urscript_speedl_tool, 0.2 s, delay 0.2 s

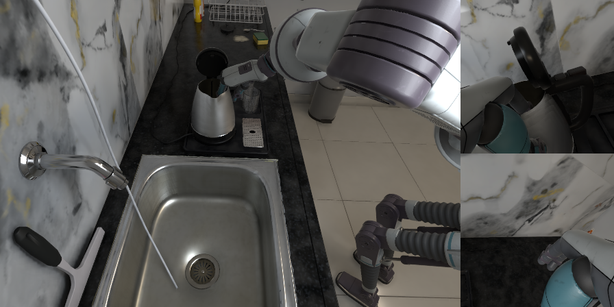R 130 235 1047, 0 100 0, -70 0 72, 119, tips 21 -14 152, 30 130 154, 6 130 155. L 23 518 758, -15 95 26, 97 10 21, 0, tips 22 -46 153, 31 -66 155, 6 -64 152. Camera 1513, 3 72 69, 100 -4 0

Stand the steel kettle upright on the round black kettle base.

speedl(in_tool([0.000, 0.000, 0.000, 0.00, 0.00, 0.00]), a=5) # right
rq_move(0) # right
set_thumb([0.000, 0.000, 0.000]) # right
set_index([0.000, 0.000, 0.000]) # right
set_middle([0.000, 0.000, 0.000]) # right
speedl(in_tool([-0.008, 0.005, 0.026, 0.01, -0.01, 0.00]), a=5) # left
rq_move(255) # left
set_thumb([0.000, 0.000, 0.000]) # left
set_index([0.000, 0.000, 0.000]) # left
set_middle([0.000, 0.000, 0.000]) # left
